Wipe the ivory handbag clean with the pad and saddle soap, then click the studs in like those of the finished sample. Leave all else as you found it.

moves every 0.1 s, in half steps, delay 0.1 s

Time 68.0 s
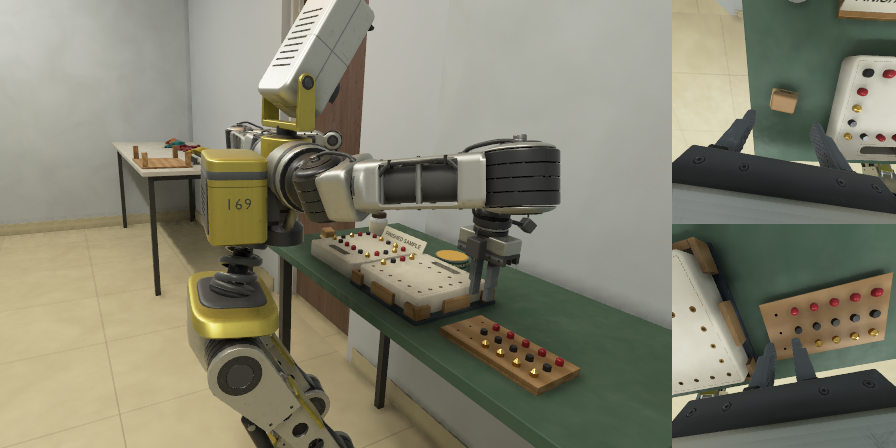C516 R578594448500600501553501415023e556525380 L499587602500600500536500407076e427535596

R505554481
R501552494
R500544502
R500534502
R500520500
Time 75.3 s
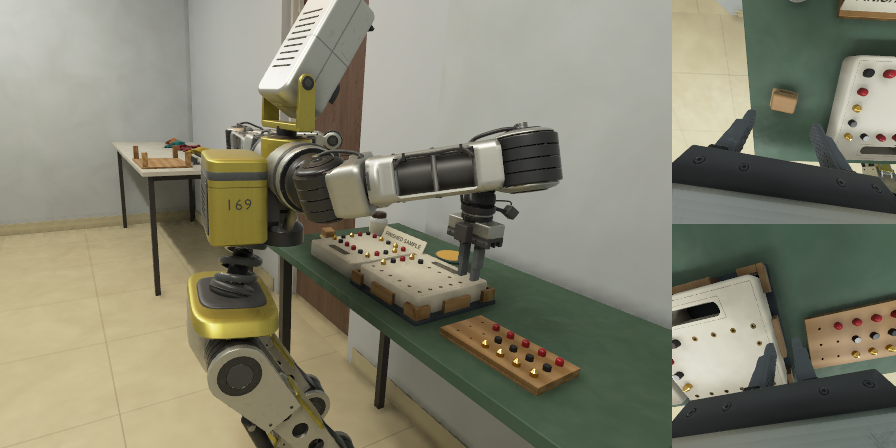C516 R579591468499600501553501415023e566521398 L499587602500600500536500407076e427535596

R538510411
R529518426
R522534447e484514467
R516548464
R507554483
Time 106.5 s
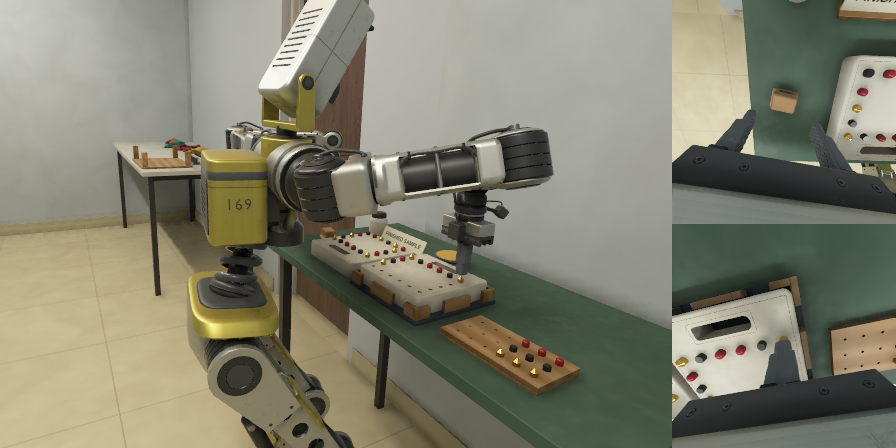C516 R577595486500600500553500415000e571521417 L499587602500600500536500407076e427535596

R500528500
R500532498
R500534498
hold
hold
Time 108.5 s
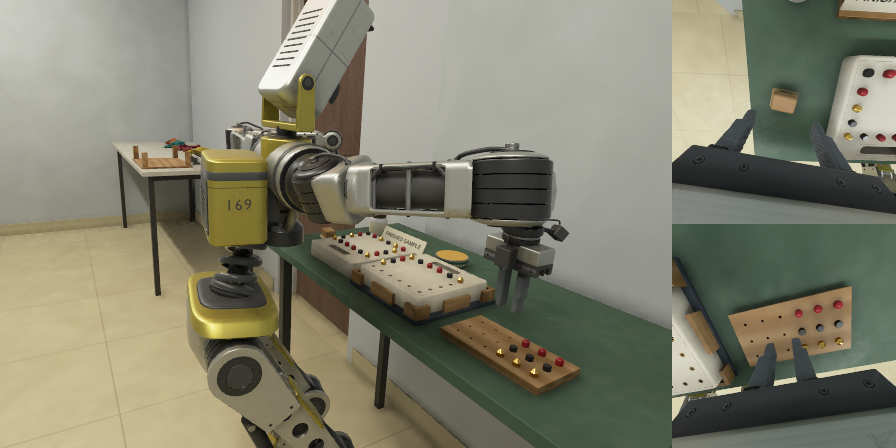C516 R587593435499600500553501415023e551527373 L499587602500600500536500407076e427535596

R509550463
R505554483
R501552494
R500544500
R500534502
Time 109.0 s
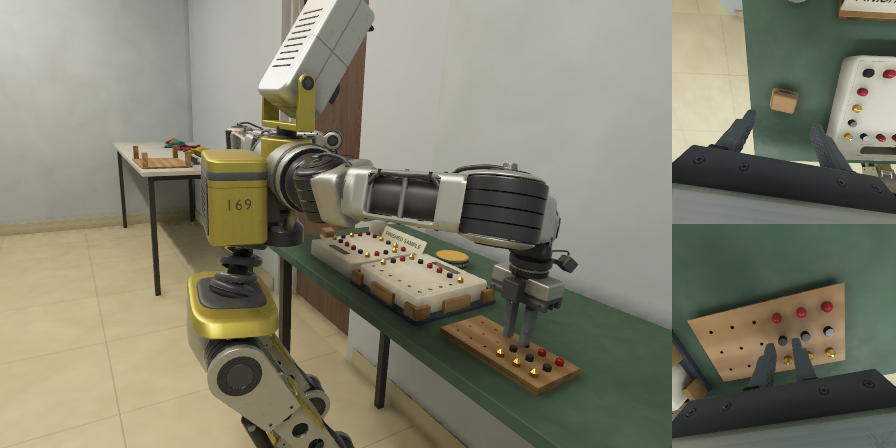C516 R588606430499600500553500415023e550531372 L499587602500600500536500407076e427535596

R500518502
R500506500
hold
hold
R500500500500500500477
hold
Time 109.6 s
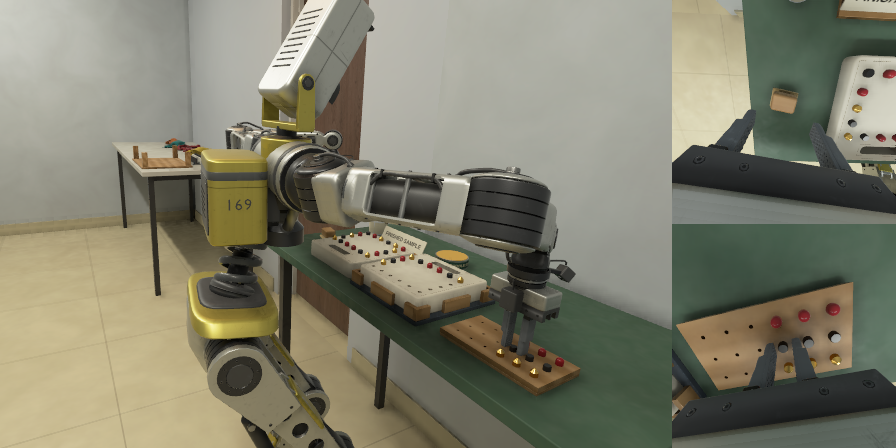C516 R588608430499600500553500415013e551531372 L499587602500600500536500407076e427535596

hold
hold
R500496500
R500486500
R500468500
R500448500
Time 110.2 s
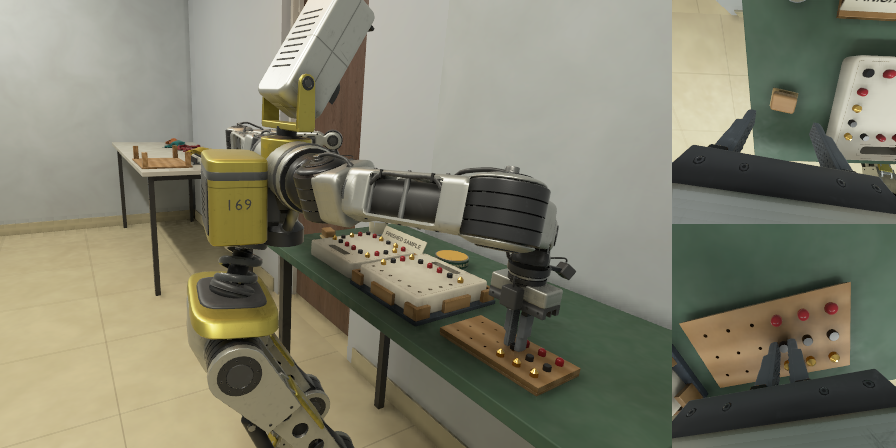C516 R588605430499600500553500415012e550531372 L499587602500600500536500407076e427535596

R499438508
R495442519e503476507
R487456538
R480468557
R475482575
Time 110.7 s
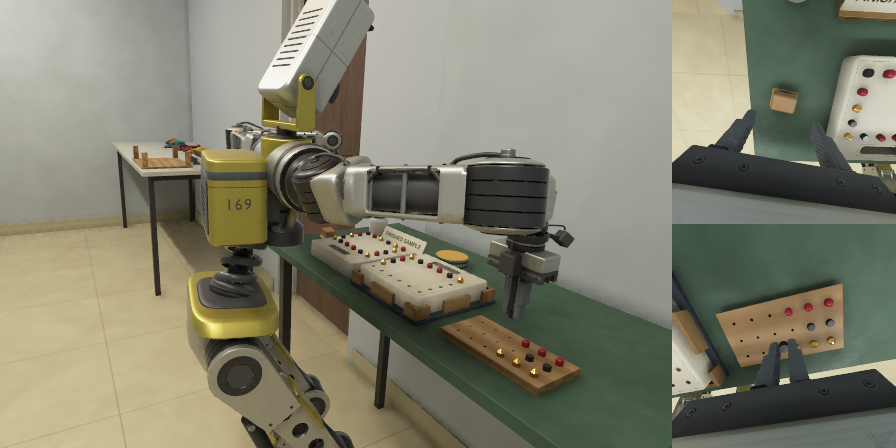C516 R585592438500600500553500415012e552526375 L499587602500600500536500407076e427535596

R472492587
R469498594
R467500596e544476575
R469500596e541476580
R469500594e536482584
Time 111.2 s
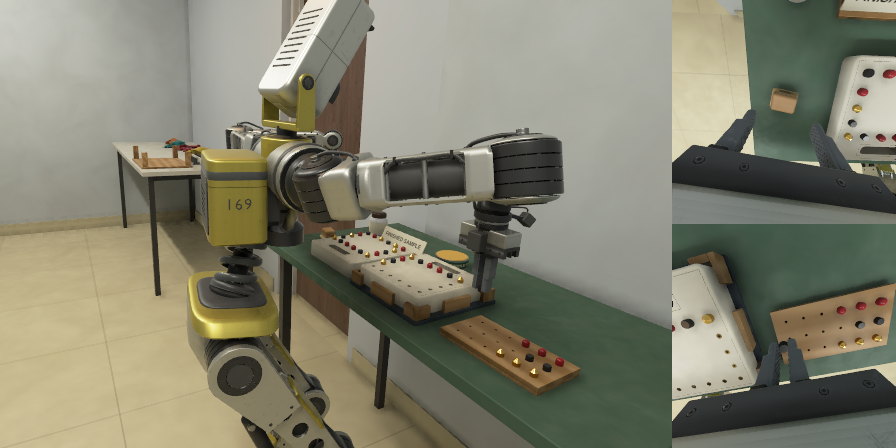C516 R577591462500600499553500415012e564520393 L499587602500600500536500407076e427535596

R470502588
R474500577
R482502558
R487506540
R492512525
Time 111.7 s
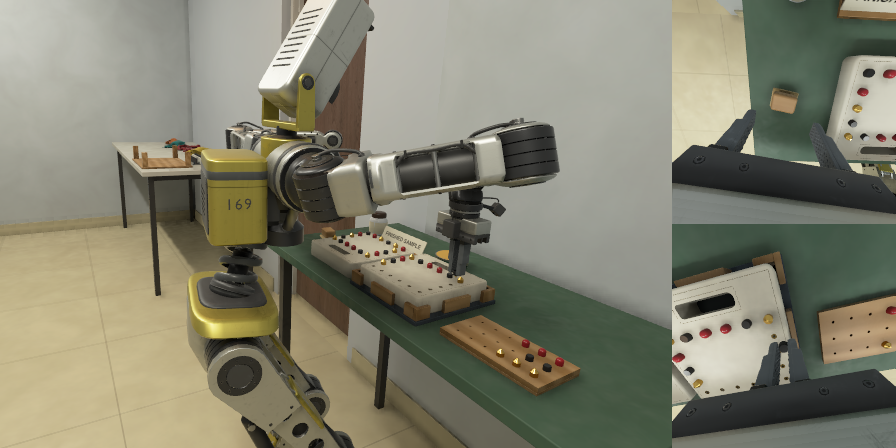C516 R571592480499600500553500415012e569519410 L499587602500600500536500407076e427535596

R496520513
R499524506
R500520502
R500514500
R500510500
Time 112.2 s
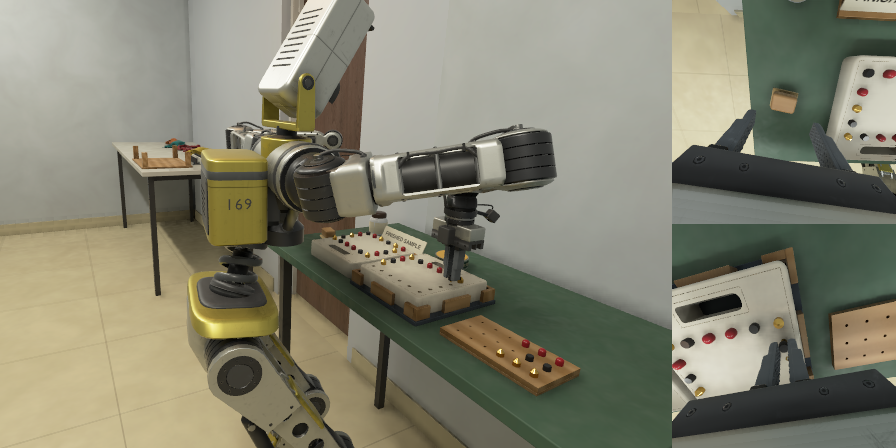C516 R570597482499600500553500415012e570521413 L499587602500600500536500407076e427535596

R500508500
R500508500
R500508500
hold
hold
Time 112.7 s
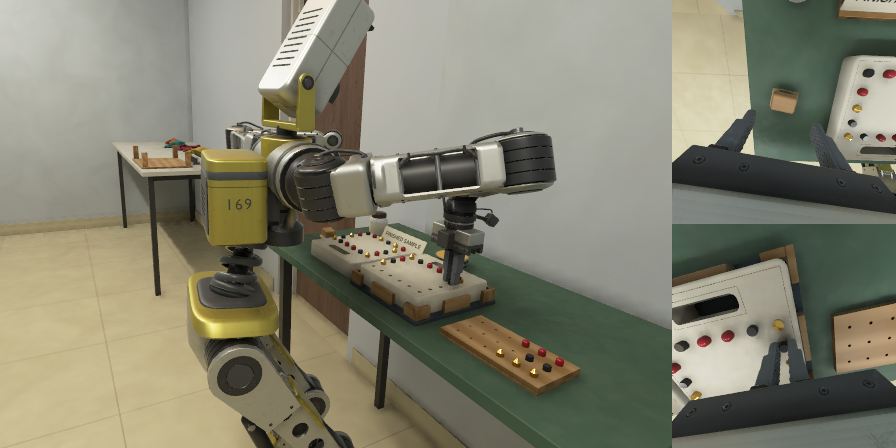C516 R570599482499600500553500415012e571522413 L499587602500600500536500407076e427535596

hold
R500500500500500500510
R500500500500500500509
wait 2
R500494500
R500482500
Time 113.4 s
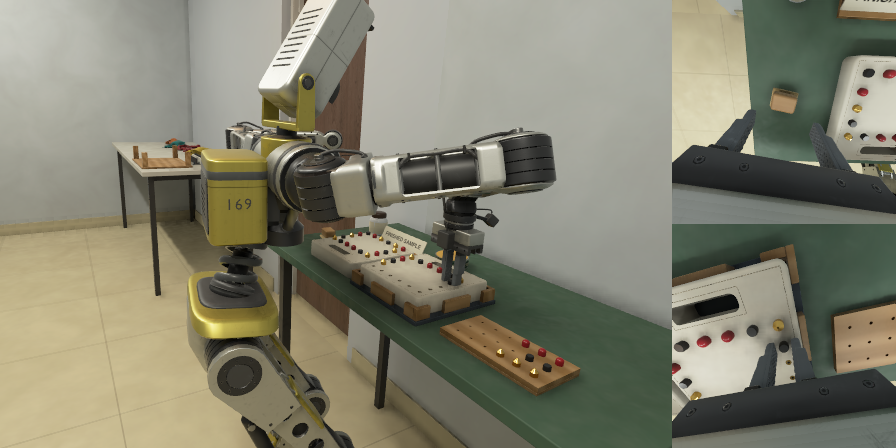C516 R570598482499600500553500415021e570522413 L499587602500600500536500407076e427535596

R500480500500500500479
hold
R500498500
hold
R500506500e500496502
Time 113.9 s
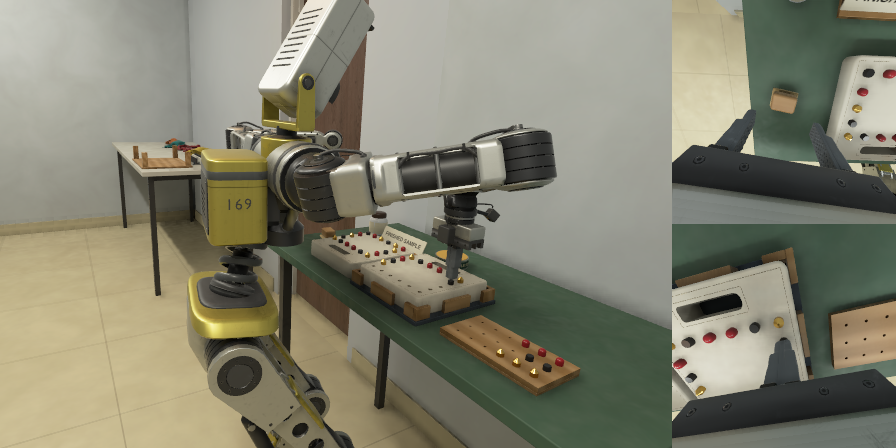C516 R570596482499600500553500415000e570521413 L499587602500600500536500407076e427535596

R500518500e501502504
R500528500e503508505
R500530498
R500532498
R500534498
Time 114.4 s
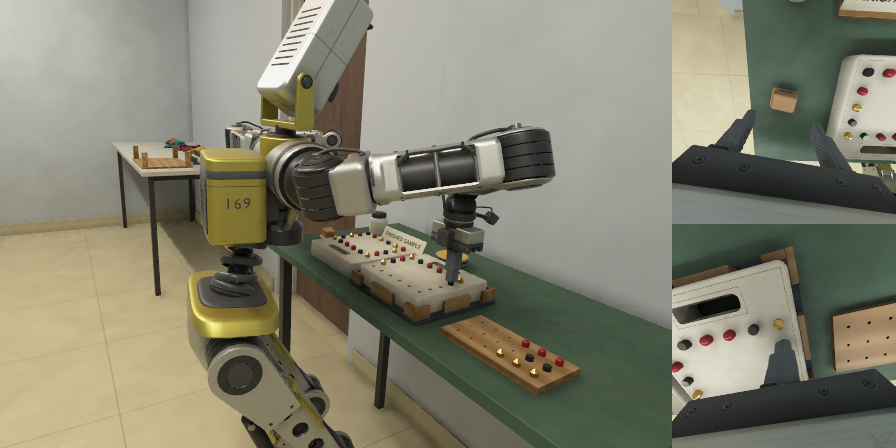C516 R570597482500600500553500415000e570521413 L498587602500600500536500407076e427534596

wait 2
R500504498
R501478496500500502523
R502468486
R503470470
R509484447
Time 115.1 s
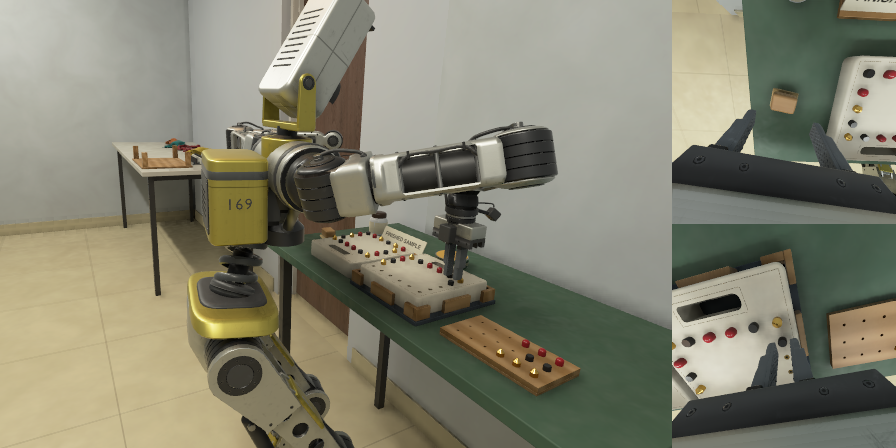C516 R571593480499600500553500415023e569519409 L499587602500600500536500407076e427535596

R513492427
R516496409
R516498399e459508409
R517500395e451512408
R518500398e447520411
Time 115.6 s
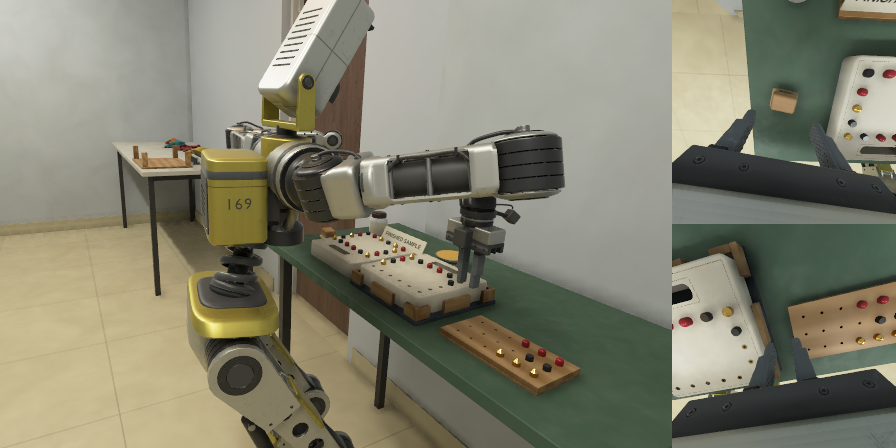C516 R574592458499600500553501415023e560521386 L499587602500600500536500407076e427535596

R519500396e440526414
R516502397
R514508409
R514520423
R510536445
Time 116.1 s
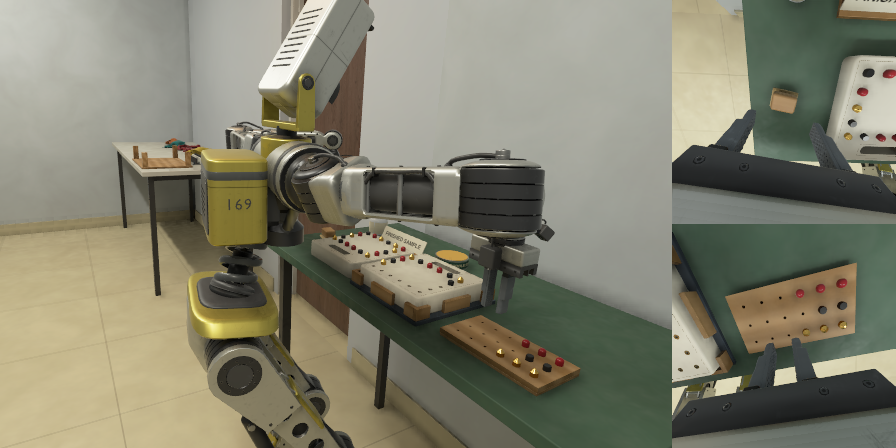C516 R579593432499600501553501415023e545529367 L499587602500600500536500407076e427535596

R507548463
R503554482
R501552494
R500544500
R500534502
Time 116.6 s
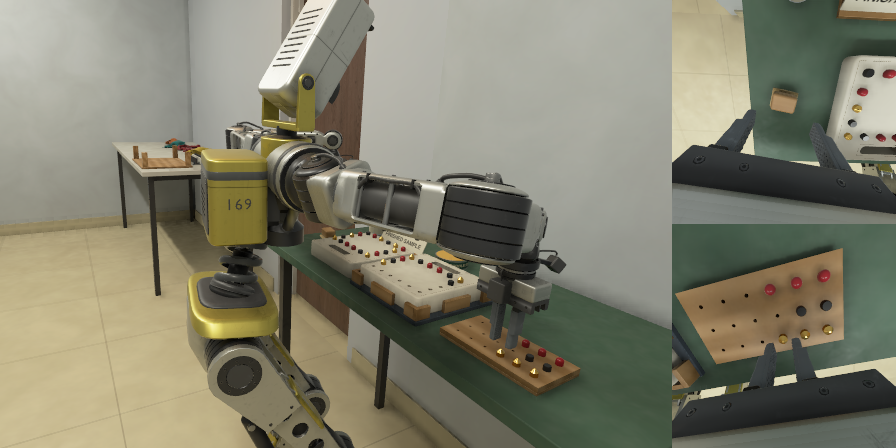C516 R580605425499600500553500415023e543533366 L499587602500600500536500407076e427535596

R500520502
R500506500
hold
hold
R500500500500500500477
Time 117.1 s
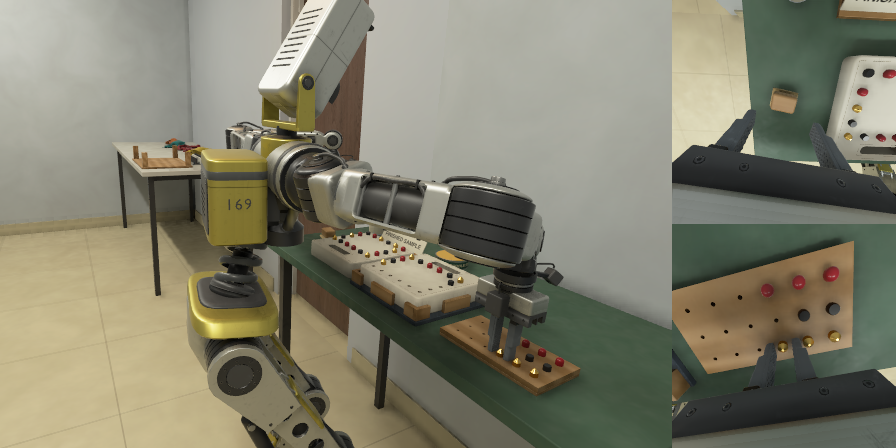C516 R580609425499600500553500415023e544534366 L499587602500600500536500407076e427535596

hold
hold
hold
R500494500
R500486500
R500468500
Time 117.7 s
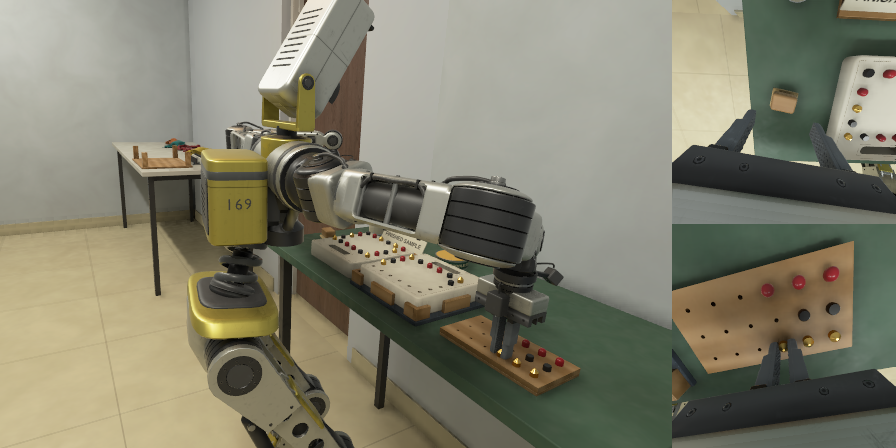C516 R580608425499600500553500415012e544533366 L499587602500600500536500407076e427535596

R500448500
R499440508
R495444519
R489456539
R481468560
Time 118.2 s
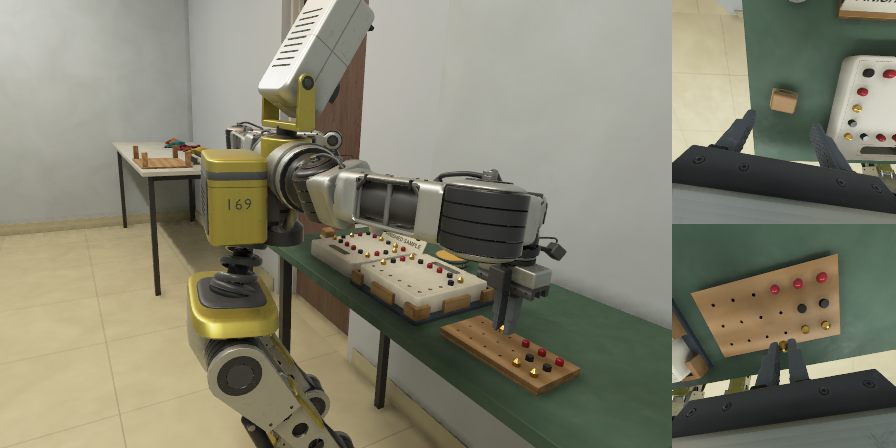C516 R579595428500600500553500415012e544531367 L499587602500600500536500407076e427535596

R476482577
R474492589
R471498594
R469500596e556474575
R471500596e552472584
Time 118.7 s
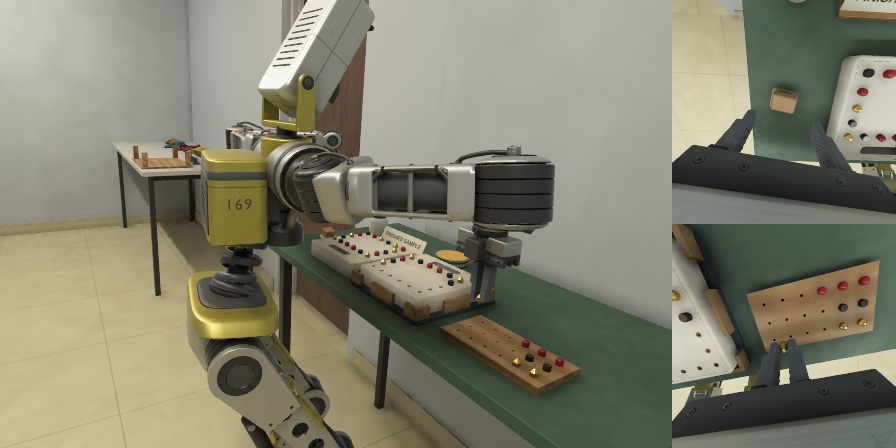C516 R572591450499600499553500415012e558524383 L499587602500600500536500407076e427535596

R471500594
R472500588
R476500577
R483502560
R487506540
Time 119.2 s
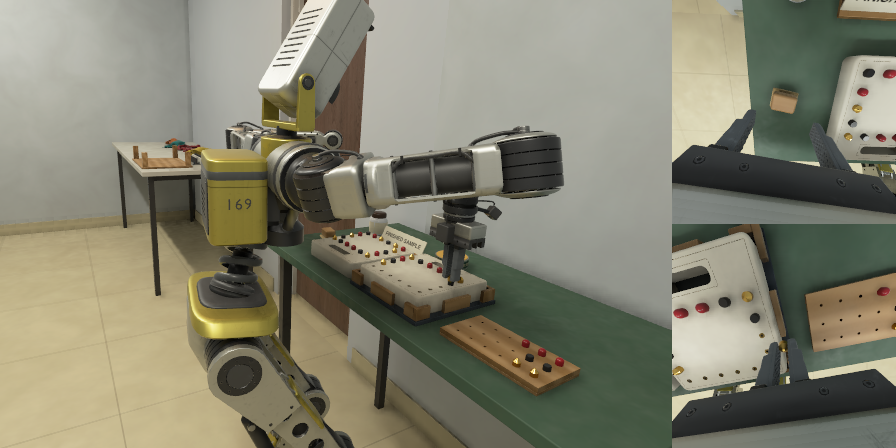C516 R565591473499600500553500415012e568521404 L499587602500600500536500407076e427535596

R492514525
R496520513
R499522506
R500520502
R500514500e501500504
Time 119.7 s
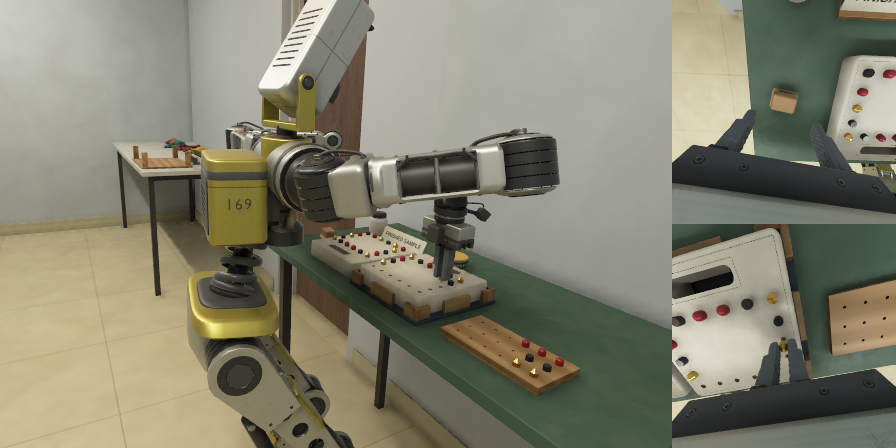C516 R564596478499600500553500415012e570523408 L499587602500600500536500407076e427535596

R500510500
R502508500
R500510498
R500508498
hold
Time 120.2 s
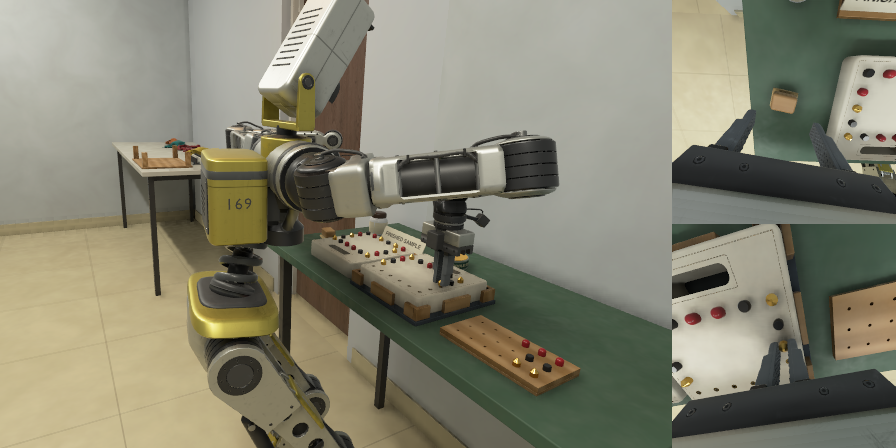C516 R564598478499600500553500415012e570523409 L499587602500600500536500407076e427535596

hold
R500500500500500500510
R500500500500500500509
hold
hold
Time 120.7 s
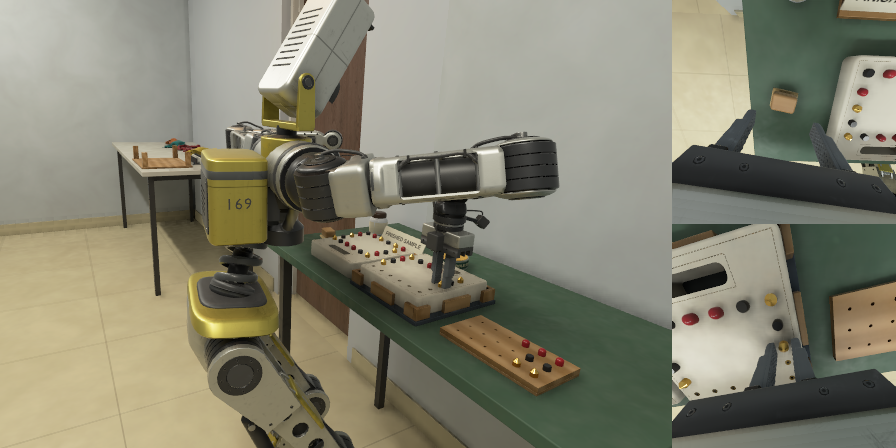C516 R564599478499600500553500415021e570523409 L499587602500600500536500407076e427535596

R500498500
R500484500
R500470500
R500476500
hold
hold
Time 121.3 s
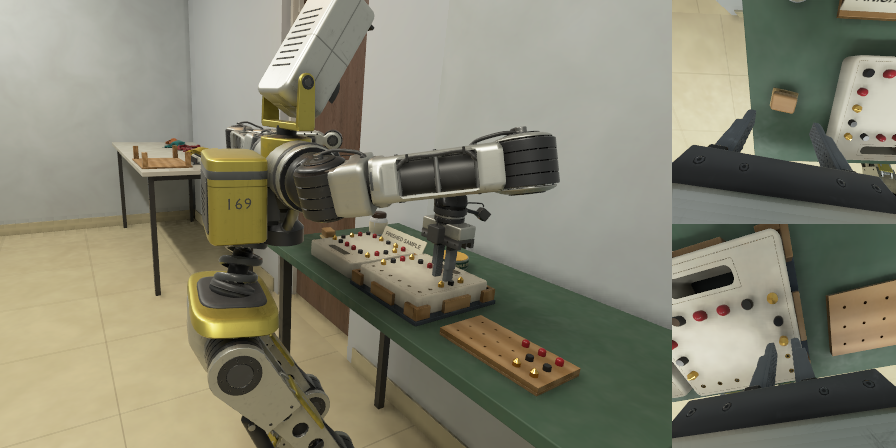C516 R564594478499600500553500415021e569521408 L499587602500600500536500407076e427535596

R500500500500500500479
hold
hold
hold
R500504500
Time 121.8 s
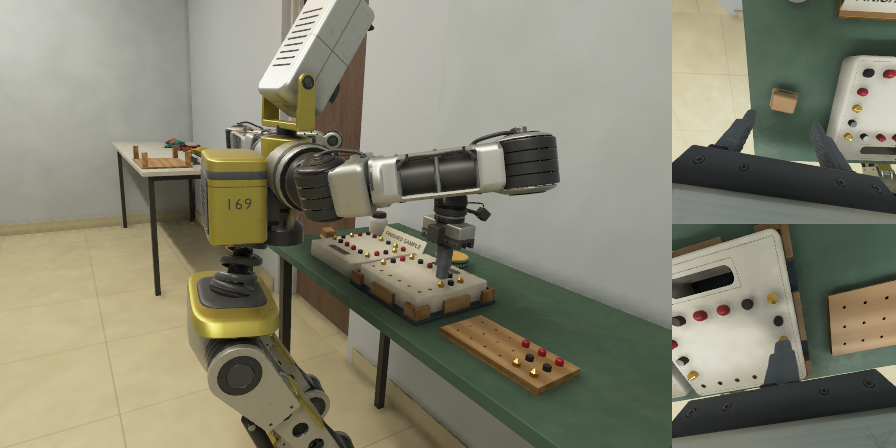C516 R564594478499600500553500415000e569521408 L499587602500600500536500407076e427535596

R500514500
R500524500
R500528500
R500534500
R498534498
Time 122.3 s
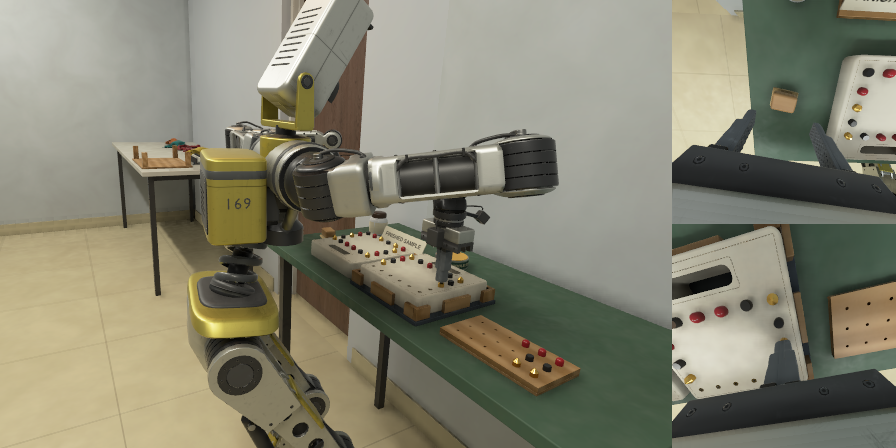C516 R564596478500600501553500415000e570523408 L498586602500600500536500407076e427534596

hold
hold
hold
R500508500
R502486498500500502523
R508476489
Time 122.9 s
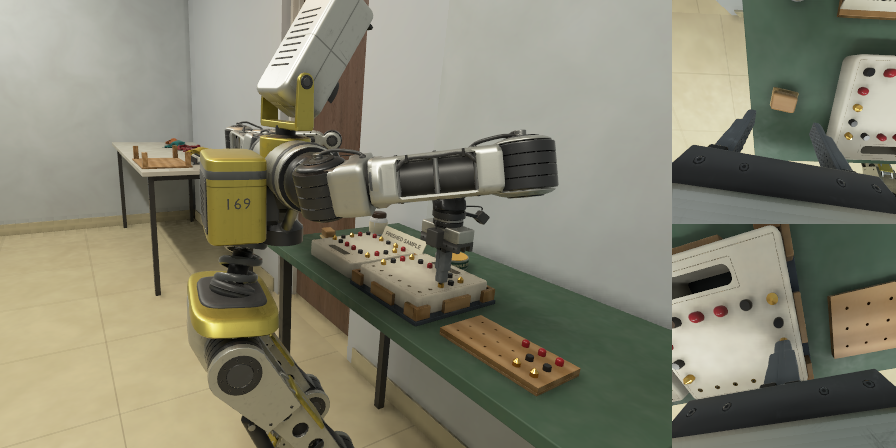C516 R564596478500600500553500415000e570522408 L499587602500600500536500407076e427535596

R516474476500500500500e489482472
R530484459
R542492445
R551496432
R556498425
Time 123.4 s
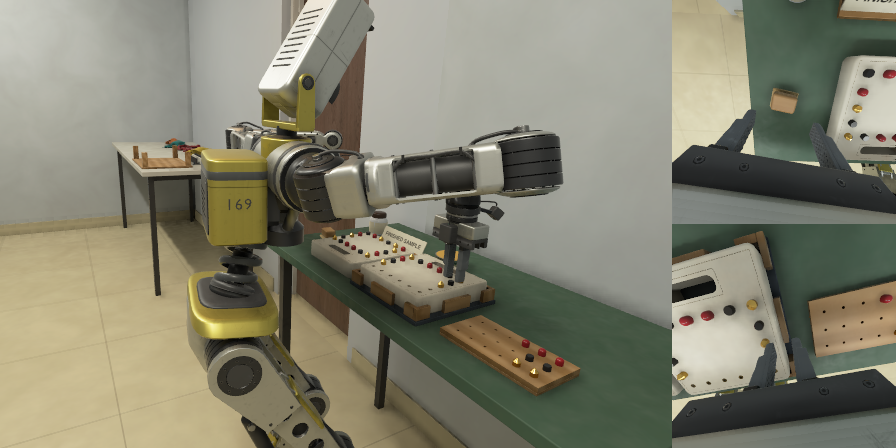C516 R571592468499600500553501415023e565522396 L499587602500600500536500407076e427535596

R557500421
R559502421
R559502421e470508452
R556502423
R551506430
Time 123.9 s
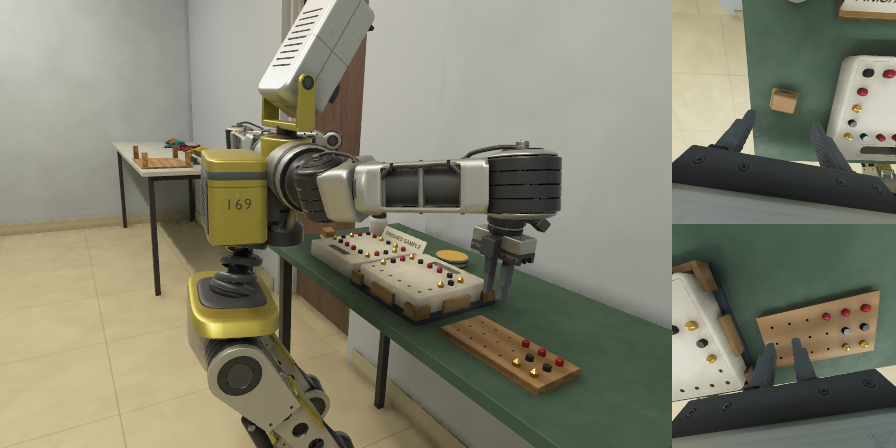C516 R586592447499600500553501415023e557525381 L499587602500600500536500407076e427535596

R543518441
R532536457
R521548473
R510554488
R503552496
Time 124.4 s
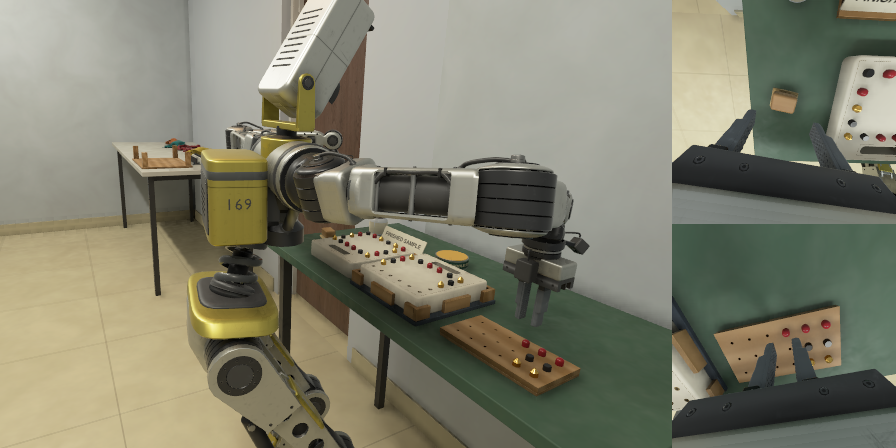C516 R595600435499600500553500415023e555530377 L499587602500600500536500407076e427535596

R500544500
R500534500
R500520500
hold
hold
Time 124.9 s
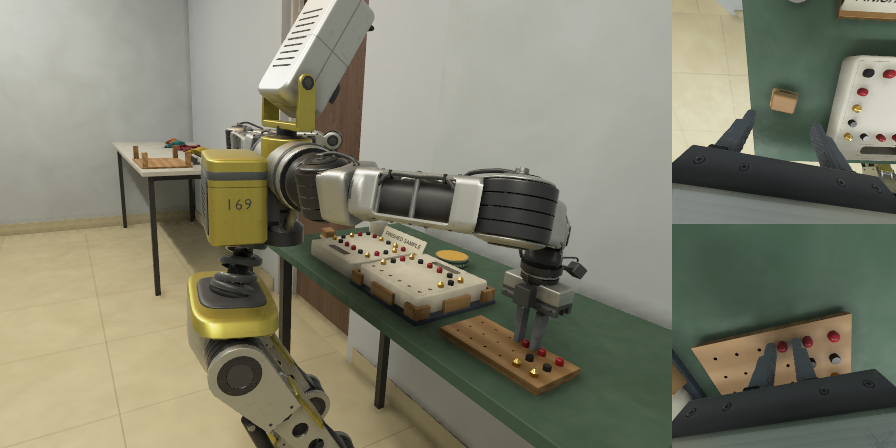C516 R596609435499600500553500415023e556532378 L499587602500600500536500407076e427535596

hold
R500500500500500500477
hold
hold
R500500500
R500494500
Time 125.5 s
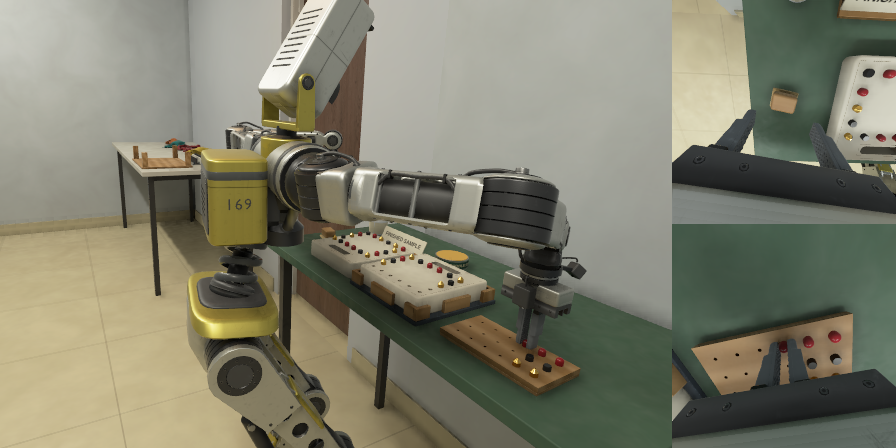C516 R595609435500600500553500415011e556532378 L499587602500600500536500407076e427535596

R500486500
R500468500e496486497
R500448500e493478495
R495440505
R485444514
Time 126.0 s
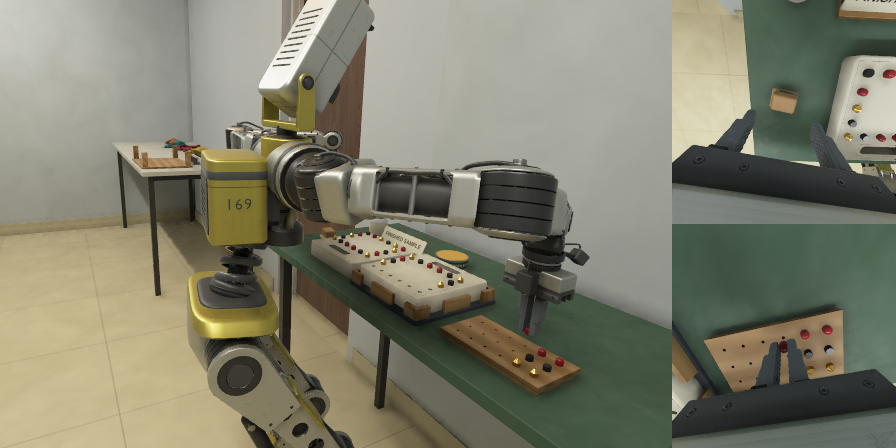C516 R595599435500600500553500415011e555529377 L499587602500600500536500407076e427535596

R473454528
R458468543
R445482557
R435492568
R431500571e524480537
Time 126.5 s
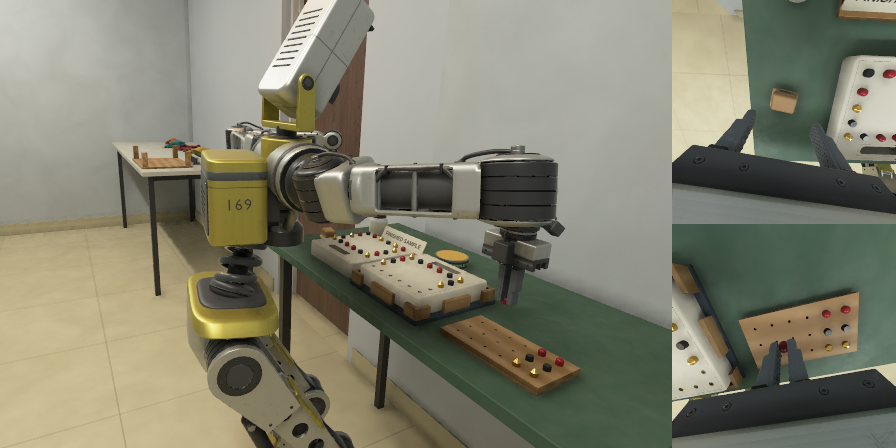C516 R583591447500600500553500415011e557526381 L499587602500600500536500407076e427535596

R431502571
R431500571
R430500573
R435500568
R443500557
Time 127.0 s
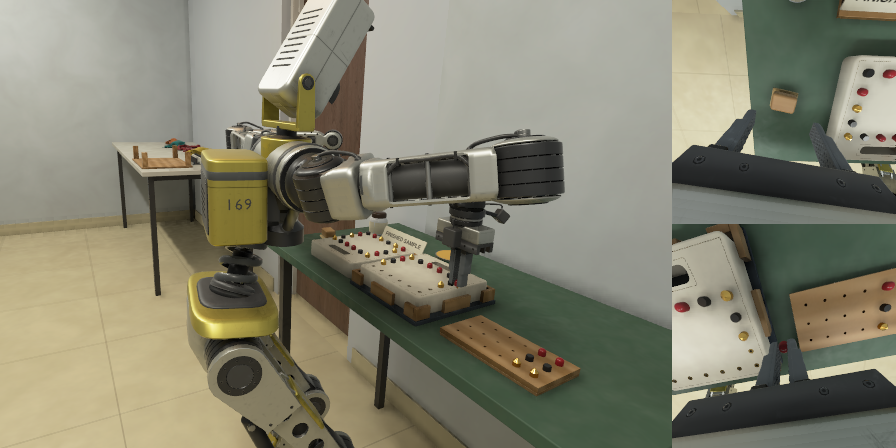C516 R565591466500600499553500415011e565521396 L499587602500600500536500407076e427535596

R456502543
R470504531
R482512519
R490522510e505500515
R495524505e504504511
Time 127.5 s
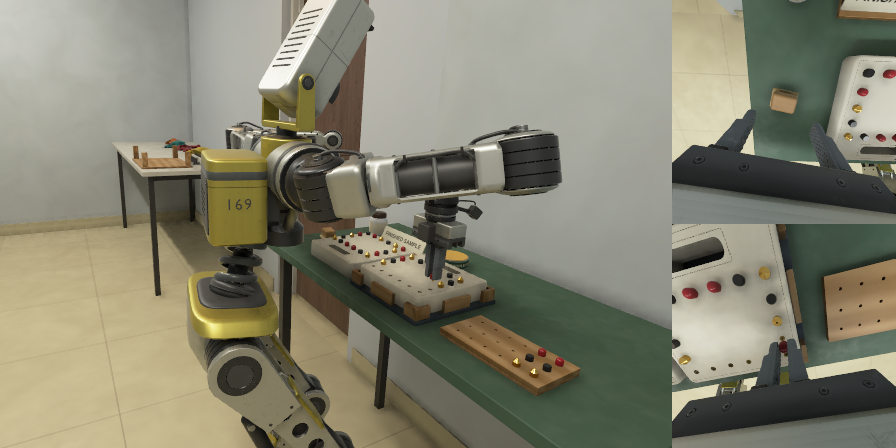C516 R557594474499600500553500415011e568521405 L499587602500600500536500407076e427535596

R500518502
R500514500
R500510498
R500510500
R500510500
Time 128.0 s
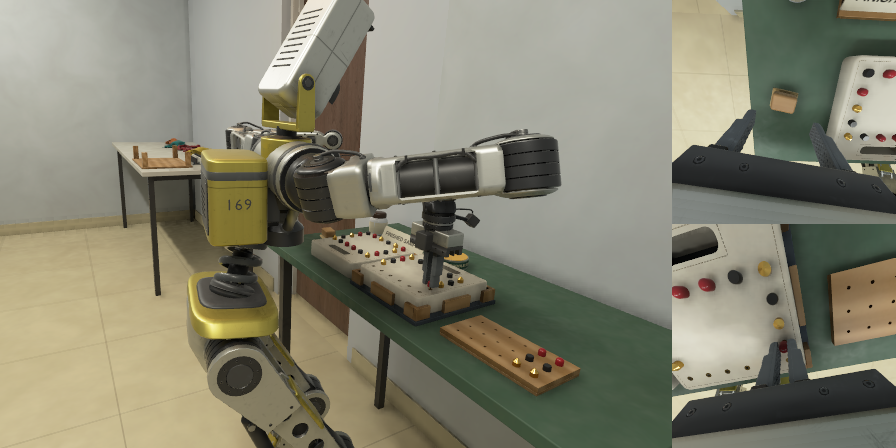C516 R557598474499600500553500415011e569522406 L499587602500600500536500407076e427535596

R500508500
hold
hold
R500500500500500500510
hold
hold
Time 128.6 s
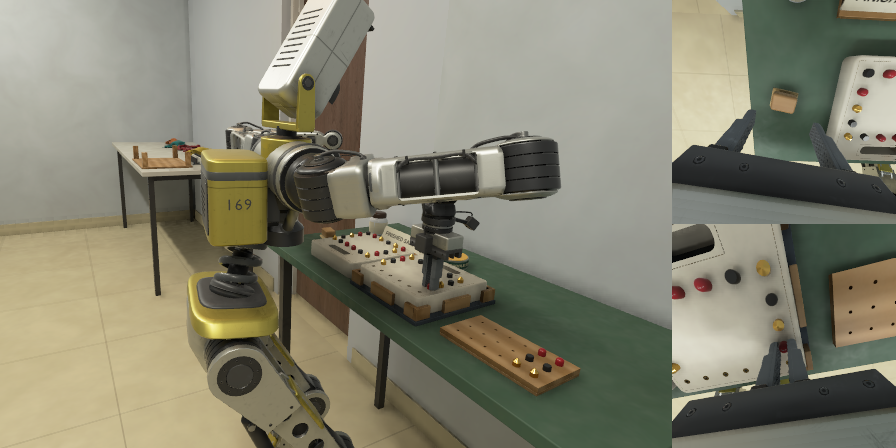C516 R557599474500600500553500415021e569523406 L499587602500600500536500407076e427535596

hold
R500498500
R500484500
R500472500
R500478500
hold
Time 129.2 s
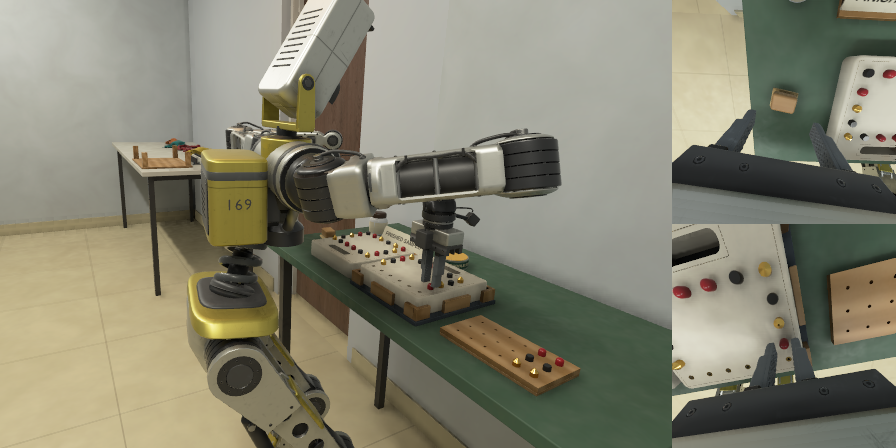C516 R557595474500600500553500415021e568521405 L499587602500600500536500407076e427535596

hold
R502500500500500500479
hold
hold
hold
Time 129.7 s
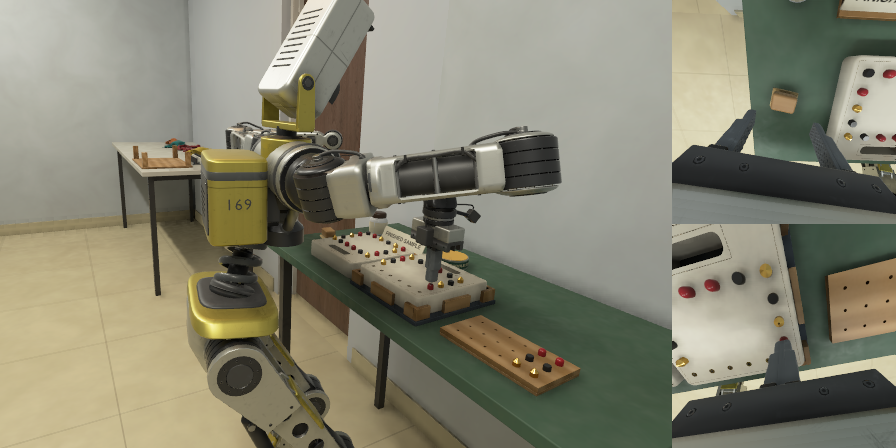C516 R557595474499600500553500415000e568521405 L499587602500600500536500407076e427535596

R500502500
R500512500
R500524500
R500530500
R498532500
R498534500
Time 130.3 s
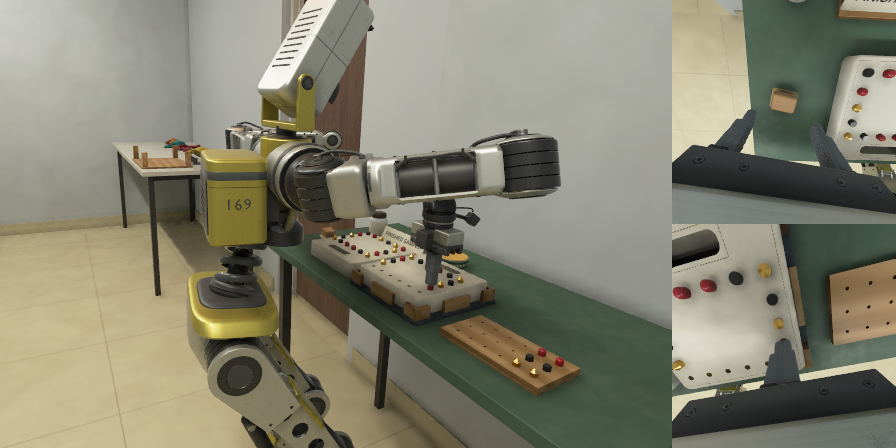C516 R557597474500600500553500415000e569522405 L498586602500600500536500407076e427535596

hold
hold
hold
R498508500
R500484498500500502523
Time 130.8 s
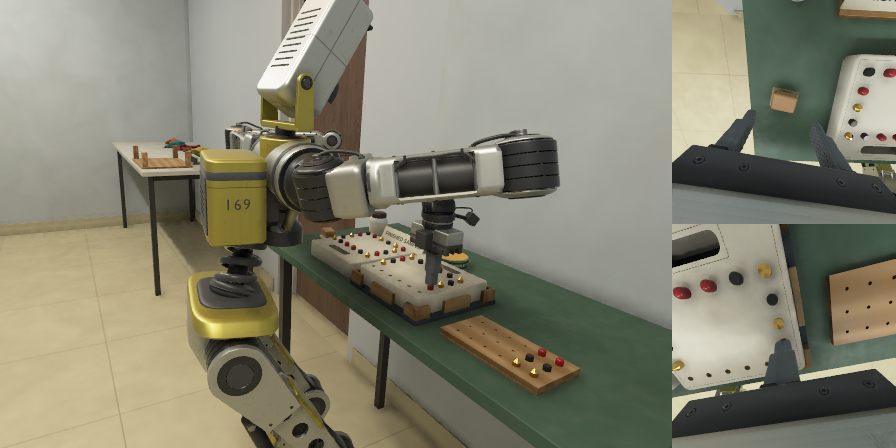C516 R557597474500600500553500415000e569522405 L499587602500600500536500407076e427535596

R506474489e491482484
R514474478
R527484460
R538490444
R547496431
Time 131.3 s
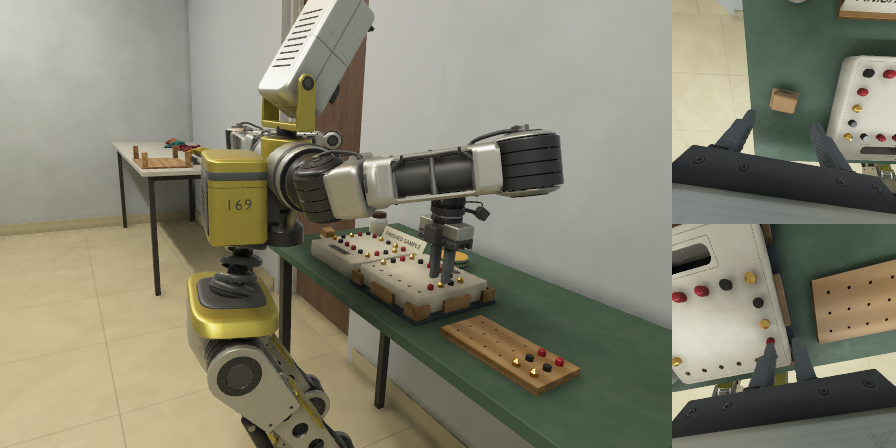C516 R563592466500600500553500415023e565521395 L499587602500600500536500407076e427535596

R552500424
R554502422
R554500422e460514438
R554500422e461512446
R555500420e462514453
